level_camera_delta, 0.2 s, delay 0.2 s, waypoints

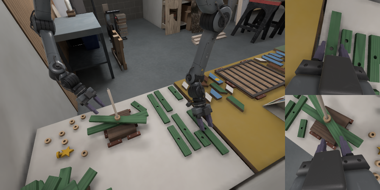R -279 556 466, 58 76 -29, -45 0 -89, 46. L 322 661 392, 26 74 -63, -93 0 -38, 46. Base. Camera 696, -4 70 71, 100 6 0

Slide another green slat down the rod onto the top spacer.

R450515514504502506500 L500508499497500499500 B499500500
